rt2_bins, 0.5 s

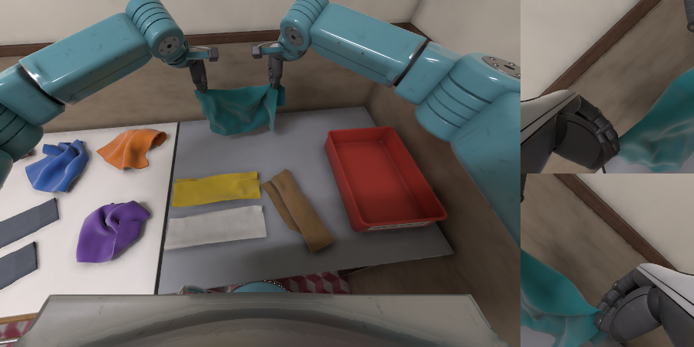R 668 -42 211, 3 5 -100, 99 12 3, 1, tips 16 41 122, 21 56 124, 4 58 124. L 644 161 213, 4 -4 -100, -100 -9 -4, 0, tips 16 -42 122, 20 -56 124, 4 -58 124. Base. Head 0 57. Camera 143 0 554, 54 0 -84, 0 -100 0

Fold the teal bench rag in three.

0 128 128 128 128 128 128 254 128 128 128 128 128 128 128 128 128 128 128 128 128 128 128 255 128 128 128 128 128 128 128 128 128 128 128 128 128 128
